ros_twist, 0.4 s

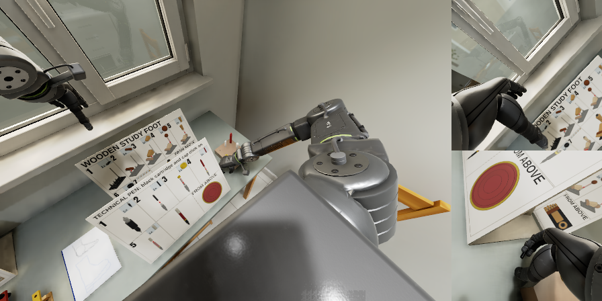R 393 -251 13, -1 2 -100, 69 72 1, 30, tips 13 18 105, 20 61 105, 5 60 106, -8 34 55, -18 33 50. L 563 75 442, 0 0 -100, -100 0 0, 81, tips 13 10 103, 18 -89 104, 3 -90 105, -11 -90 102, -24 -88 86. Base. Head -36 55. Camera 111 -43 710, 46 -34 -82, -59 -81 0

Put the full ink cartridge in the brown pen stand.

right_twist: {linear: {x: -0.050, y: -0.019, z: -0.001}, angular: {x: -0.02, y: -0.03, z: 0.46}}
right_gripper: {position: 0.029}
right_thumb: {thumb_x: 0.000, thumb_y: 0.000, thumb_z: 0.000}
right_index: {index_x: 0.000, index_y: 0.000, index_z: 0.000}
right_middle: {middle_x: 0.000, middle_y: 0.000, middle_z: 0.000}
right_ring: {ring_x: 0.000, ring_y: 0.000, ring_z: 0.000}
right_little: {little_x: 0.000, little_y: 0.000, little_z: 0.000}
left_twist: {linear: {x: 0.000, y: 0.000, z: 0.000}, angular: {x: 0.00, y: 0.00, z: 0.00}}
left_gripper: {position: 0.081}
left_thumb: {thumb_x: 0.000, thumb_y: 0.000, thumb_z: 0.000}
left_index: {index_x: 0.000, index_y: 0.000, index_z: 0.000}
left_middle: {middle_x: 0.000, middle_y: 0.000, middle_z: 0.000}
left_ring: {ring_x: 0.000, ring_y: 0.000, ring_z: 0.000}
left_little: {little_x: 0.000, little_y: 0.000, little_z: 0.000}
cmd_vel: {linear: {x: 0.000, y: 0.000}, angular: {z: 0.000}}
head: {pan: 0.00, tilt: 0.00}
